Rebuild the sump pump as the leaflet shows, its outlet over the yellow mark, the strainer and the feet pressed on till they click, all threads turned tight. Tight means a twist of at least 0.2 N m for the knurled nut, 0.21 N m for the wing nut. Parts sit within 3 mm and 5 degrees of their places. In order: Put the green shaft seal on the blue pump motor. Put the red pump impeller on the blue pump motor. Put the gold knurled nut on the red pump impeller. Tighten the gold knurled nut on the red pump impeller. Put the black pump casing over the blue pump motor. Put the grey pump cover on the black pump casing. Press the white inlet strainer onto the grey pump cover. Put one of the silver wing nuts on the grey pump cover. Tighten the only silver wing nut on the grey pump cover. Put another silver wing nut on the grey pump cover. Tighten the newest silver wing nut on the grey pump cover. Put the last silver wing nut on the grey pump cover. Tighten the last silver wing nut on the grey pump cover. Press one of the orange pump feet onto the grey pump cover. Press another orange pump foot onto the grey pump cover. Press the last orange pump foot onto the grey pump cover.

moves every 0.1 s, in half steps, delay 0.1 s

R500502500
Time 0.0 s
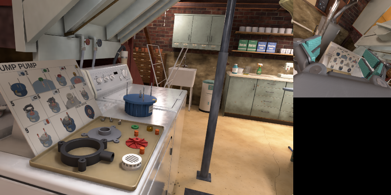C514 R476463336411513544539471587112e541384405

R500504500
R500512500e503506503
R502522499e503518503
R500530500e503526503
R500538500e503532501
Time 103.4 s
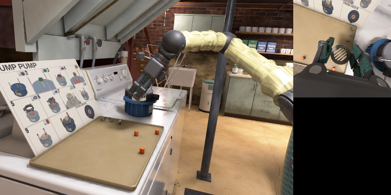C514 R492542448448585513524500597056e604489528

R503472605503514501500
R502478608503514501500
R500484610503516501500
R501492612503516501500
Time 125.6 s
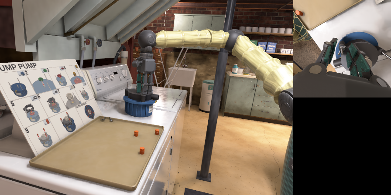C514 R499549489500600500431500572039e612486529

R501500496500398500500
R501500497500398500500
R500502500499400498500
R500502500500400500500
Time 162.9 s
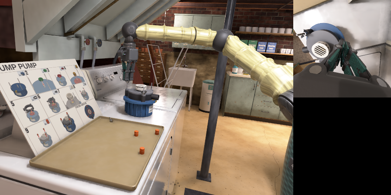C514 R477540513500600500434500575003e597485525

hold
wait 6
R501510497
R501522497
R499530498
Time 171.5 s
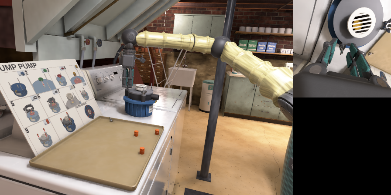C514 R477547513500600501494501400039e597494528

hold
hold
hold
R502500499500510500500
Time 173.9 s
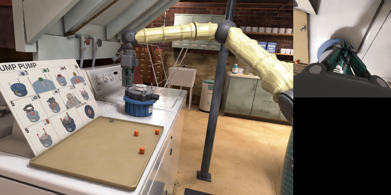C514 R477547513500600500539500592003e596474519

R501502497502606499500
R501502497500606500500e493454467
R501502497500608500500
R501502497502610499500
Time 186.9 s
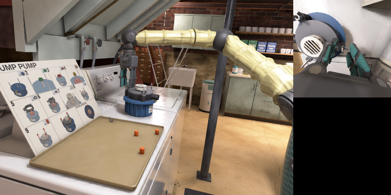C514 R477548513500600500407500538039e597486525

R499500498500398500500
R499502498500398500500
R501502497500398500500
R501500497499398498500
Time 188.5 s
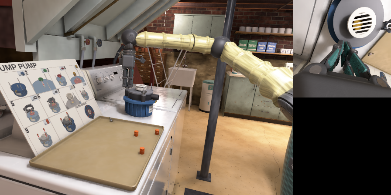C514 R477548513500600501494501400003e597494528

R499500498500528500500
R499500498500568500500
R500502500500594500500
R500502500501602502500
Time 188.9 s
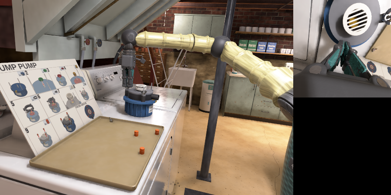C514 R477548513500600501461501408003e596492527

R500502500501604502500
R500502500501604502500
R500502500501602502500e503476490
R500502500500602500500
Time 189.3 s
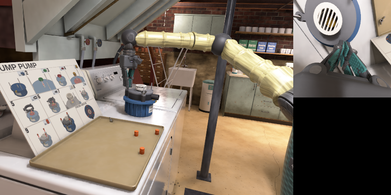C514 R477548512500600500411500454003e597490527

R502502499500602500500
R503502501500602500500
R503502501500602500500
R503502501500602500500
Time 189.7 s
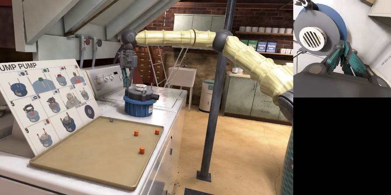C514 R477548512500600500404500529003e597485525

R503502501500602500500
R504502501500602500500
R504502501500602500500
R504502499500602500500
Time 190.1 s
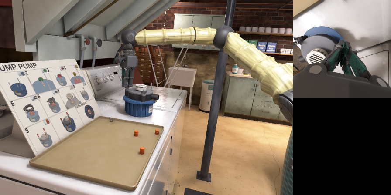C514 R476548513500600500461500592003e597479522

R504502499500604500500
R504502499500606500500
R506502498500606500500
R506502498500606500500
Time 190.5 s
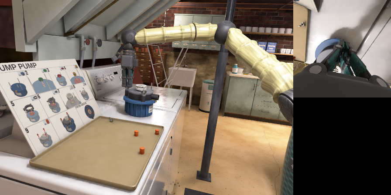C514 R476548513500600500530500596003e596475519

R505502496500608500500
R503500497500606500500e493454468
R503500497499606498500
R503500497499608498500
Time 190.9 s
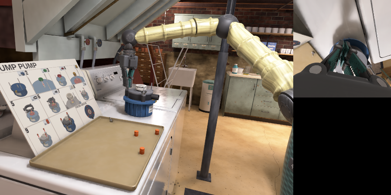C514 R477548513499600500594501535003e595465512

R502500495499612498500
R502500495499612498500
R502500495500612500500
R501500496500614500500
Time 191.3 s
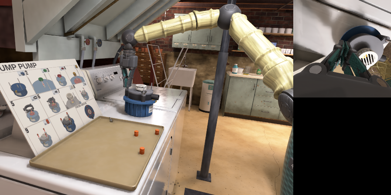C514 R477548513500600500593500463003e593458506

R501500496500616500500
R501500496500608500500
R501500496500596500500
R499500496500582500500e474460439
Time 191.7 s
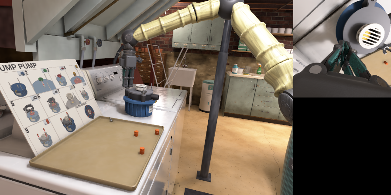C514 R477548512500600501533501405003e588448495

R499498496500550500500
hold
R499498498
hold
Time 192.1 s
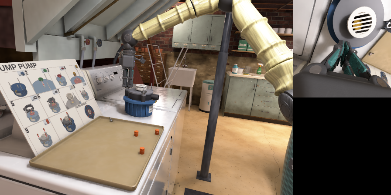C514 R477548512500600501493501400003e584443487

R499498498500500500533
hold
hold
hold
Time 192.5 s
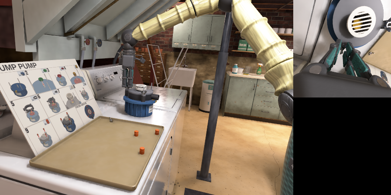C514 R477548512500600500493500400039e584443486

R501502497500490500500
R501504497500450500500
R502504499500406500500e526530550
R503504501500386500500
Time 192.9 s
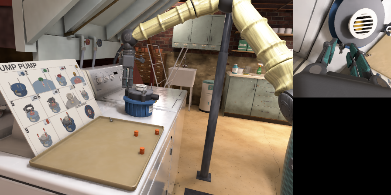C514 R477548512500600500510500400039e586444489

R500502500500382500500
R499502498500384500500
R499502498500388500500
R499502498500390500500
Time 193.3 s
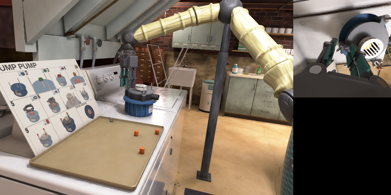C514 R477548512500600500583500444039e591454503

R500502500500390500500
R502502499500390500500
R501502497500392500500
R499500498500392500500
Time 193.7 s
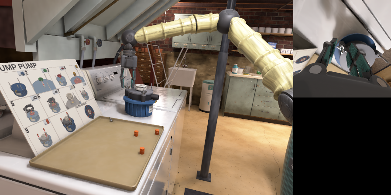C514 R477548513500600500597500525039e595465512

R499502498500394500500
R499502498500394500500e504526518
R501502497500394500500
R501500497500394500500
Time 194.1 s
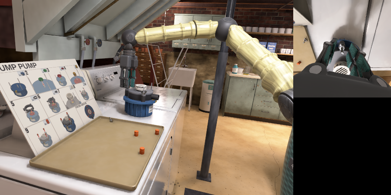C514 R477548513500600500548500588039e596473518

R502502499500396500500
R500502500500398500500
R499502498502398499500
R499500498502400499500
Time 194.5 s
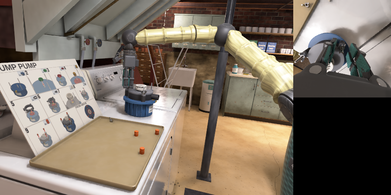C514 R477548513500600500470500595039e597479522

R501500497500398500500
R499502498500398500500
R499502498500398500500
R499502498499398498500
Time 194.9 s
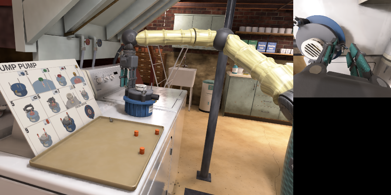C514 R477548513500600501408499538039e597486525

R501500497500398500500
R501500497500398500500
R502502499502398499500
R499500498502398499500
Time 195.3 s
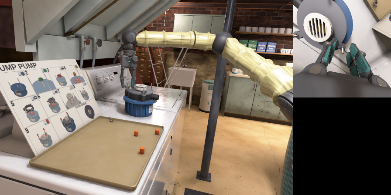C514 R477548513500600500404500471039e597489526

R499502498500398500500
R499502498500400500500
R501502497500400500500
R501500497500408500500
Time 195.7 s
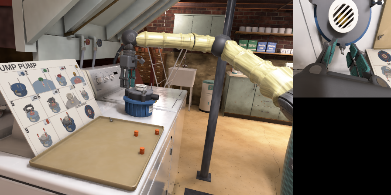C514 R477548513500600500452500412039e597492528

R499500498500446500500
R499500498502484499500
R501500497502498499500
R501500497
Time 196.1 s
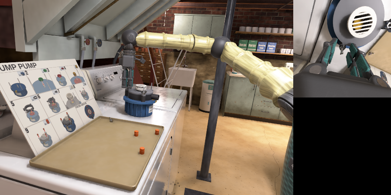C514 R477548513500600501494501400039e597494528

R500500500500500500461
R500502500
hold
hold
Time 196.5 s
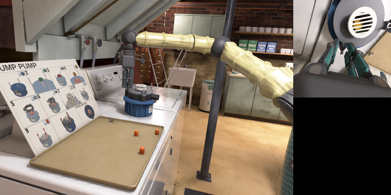C514 R477548513500600501494501400004e597494528

hold
hold
R501500497500510500500
R501500497500548500500
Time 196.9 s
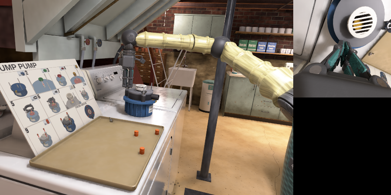C514 R477548513500600501493501400003e597494528

R501500497500584500500
R501500497500598500500
R501500497500600500500
R502500499500600500500
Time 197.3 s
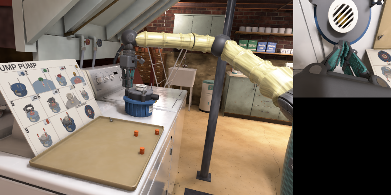C514 R477548513500600500436500423003e597492527

R502500499500600500500
R502500499500600500500
R502500499500600500500
R502500499500602500500
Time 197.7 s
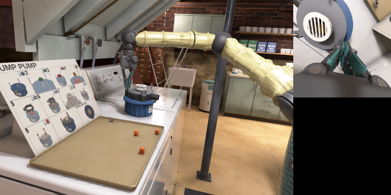C514 R477548513500600500401500488003e597489526

R502500499500602500500
R502500499500600500500e502472489
R502500499500600500500
R504500499500602500500
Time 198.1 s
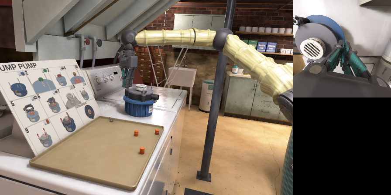C514 R477548513500600500427500568003e596483523

R504500499500604500500
R504500499500606500500
R504500499500606500500
R504500499500584500500
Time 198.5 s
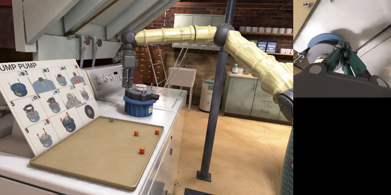C514 R476548513500600500487500599003e596479521

R504500499500542500500
hold
hold
R504500499500502500533
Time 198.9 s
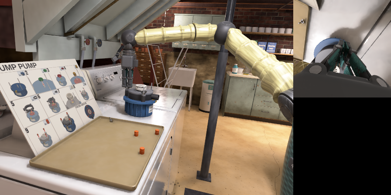C514 R476548513500600500514500599003e596476520

hold
R503500497
hold
R499498498
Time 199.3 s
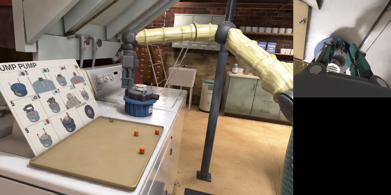C514 R477548513500600500515500599039e597476520

R499478498
R499458492500504500487
R492452465502516499500
R484460436502528499500
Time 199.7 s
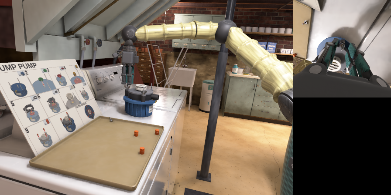C514 R477542511500600500518500598026e597474519

R475480411500538500500
R471502400500544500500
R472526402500546500500
R475544405500544500500
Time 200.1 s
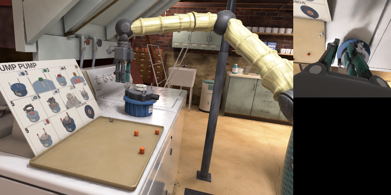C514 R471539492500600501546499589026e590465511

R477562415499538503500
R480576424499534503500
R483582432498532501500e451492464
R483582440498528501500
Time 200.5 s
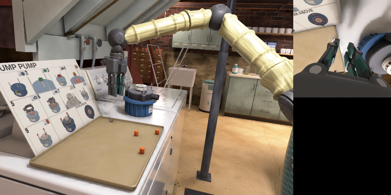C514 R467553474500600501570499572026e580461502

R490574459500518500500
R495560480501508502500
R498544494499504503500
R499528498
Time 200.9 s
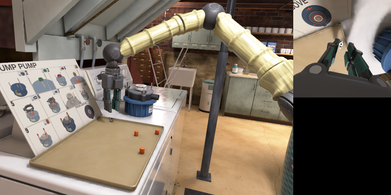C514 R464569466500600501578499563026e570462497

R501516497
R502510499
hold
hold
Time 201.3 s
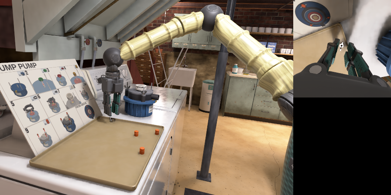C514 R464571466500600501578500563026e569463497

hold
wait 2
R501512496500496500489
R500524494
R500528494500498500500
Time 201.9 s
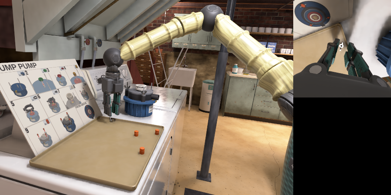C514 R464572466500600500577500564024e569464497

R501522497
R502514499
R500508500
hold
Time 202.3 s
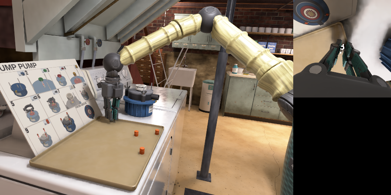C514 R465576466500600500577500564015e567465498

R499502498
R501502497500500500485
hold
hold
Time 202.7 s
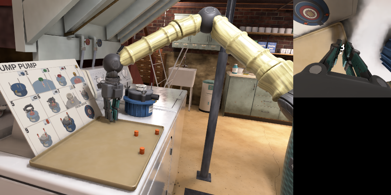C514 R464577466500600500577500564009e567466498

hold
R500498500
R500484500
R499468498
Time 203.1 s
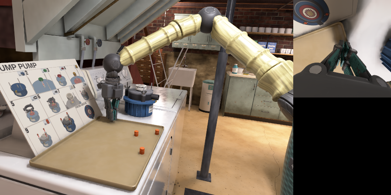C514 R464577466500600500577500564003e567465498

R501460497
R501464497
R499480498
R500496500
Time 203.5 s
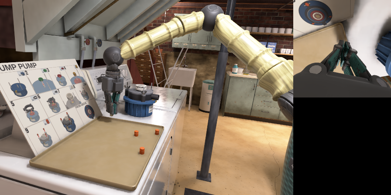C514 R464568465500600500577500564003e570463497

R500502500
hold
R502496499
R506476504
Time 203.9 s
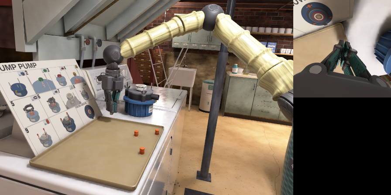C514 R464568466500600500577500564003e570463497

R512452511
R522426522
R531410529499502498500
R540404537499504498500
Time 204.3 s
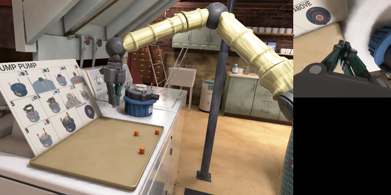C514 R467558469500600500577500564003e577460499

R545410544
R555426553500504500500
R565444564
R574464574501504497500
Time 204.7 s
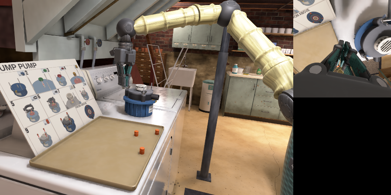C514 R477538478499600500578501562003e593456505

R578480577501506497500
R580490576501506497500
R577492575501506497500
R564496562
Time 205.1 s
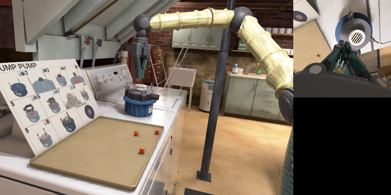C514 R494532495499600500581501559003e612461514

R548498547501502497500e547558543
R539498537501502497500e534600562
R537502540499504498500e528614562
R537510540499504498500e524608551
